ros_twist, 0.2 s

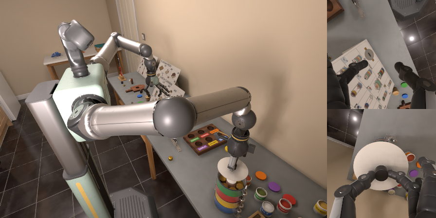R 582 -388 1057, 0 0 -100, 78 63 0, 20, tips 0 -20 144, 23 77 145, 0 18 146, -23 78 145. L 411 298 1074, 0 0 -100, -93 37 0, 53, tips 0 36 145, 23 -101 131, 0 -35 146, -23 -103 129. Base. Camera 210 -784 1665, 20 81 -55, 96 -28 -7

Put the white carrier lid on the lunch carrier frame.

right_twist: {linear: {x: 0.003, y: -0.016, z: -0.036}, angular: {x: 0.05, y: -0.02, z: 0.00}}
right_gripper: {position: 0.006}
right_thumb: {thumb_x: 0.000, thumb_y: 0.000, thumb_z: 0.000}
right_index: {index_x: 0.000, index_y: 0.000, index_z: 0.000}
right_middle: {middle_x: 0.000, middle_y: 0.000, middle_z: 0.000}
right_ring: {ring_x: 0.000, ring_y: 0.000, ring_z: 0.000}
left_twist: {linear: {x: 0.000, y: 0.000, z: 0.000}, angular: {x: 0.00, y: 0.00, z: 0.00}}
left_gripper: {position: 0.053}
left_thumb: {thumb_x: 0.000, thumb_y: 0.000, thumb_z: 0.000}
left_index: {index_x: 0.000, index_y: 0.000, index_z: 0.000}
left_middle: {middle_x: 0.000, middle_y: 0.000, middle_z: 0.000}
left_ring: {ring_x: 0.000, ring_y: 0.000, ring_z: 0.000}
cmd_vel: {linear: {x: 0.000, y: 0.000}, angular: {z: 0.00}}
